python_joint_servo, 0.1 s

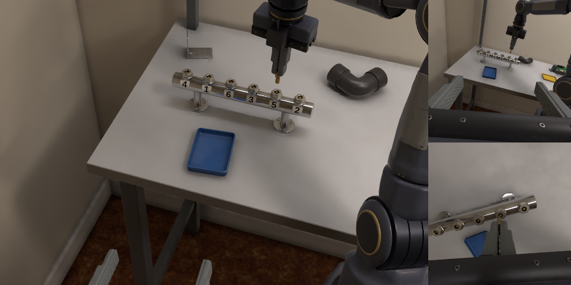R joints 59 3 24 88 -18 77 -111, 329 -497 150, 0 0 -100, -98 19 0, 2. L joints 2 2 1 119 65 71 70, 360 46 255, 9 -98 -18, -99 -12 13, 110. Torso joints 430. Camera 185 394 894, 20 -65 -73, -95 -31 2
right.servo_j([1.027, 0.059, 0.424, 1.540, -0.312, 1.350, -1.946])
right.gripper.move(0.002)
left.servo_j([0.032, 0.033, 0.021, 2.079, 1.142, 1.233, 1.222])
left.gripper.move(0.110)
torso.move(0.430)

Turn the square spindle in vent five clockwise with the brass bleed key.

right.servo_j([1.031, 0.064, 0.426, 1.547, -0.315, 1.344, -2.346])
right.gripper.move(0.000)
